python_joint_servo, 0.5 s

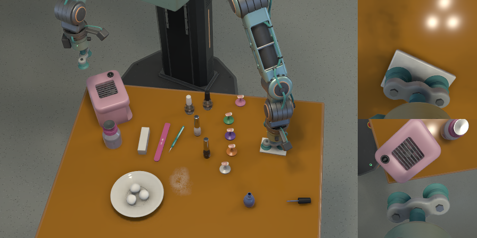R joints 132 -5 59 80 60 -46 63, 528 36 245, 2 4 -100, 91 41 3, 40. L joints 127 35 -34 94 -11 -26 -14, 412 610 0, 1 0 -100, 46 -89 1, 0. Torso joints 571. Camera 1433 943 1528, -51 -34 -79, -48 88 -6
right.servo_j([2.300, -0.088, 1.037, 1.399, 1.044, -0.802, 1.106])
right.gripper.move(0.040)
left.servo_j([2.219, 0.602, -0.595, 1.640, -0.194, -0.447, -0.245])
left.gripper.move(0.000)
torso.move(0.571)

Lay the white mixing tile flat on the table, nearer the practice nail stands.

right.servo_j([2.300, -0.089, 1.037, 1.397, 1.044, -0.804, 1.105])
left.servo_j([2.215, 0.600, -0.593, 1.647, -0.192, -0.430, -0.244])
left.gripper.move(0.040)
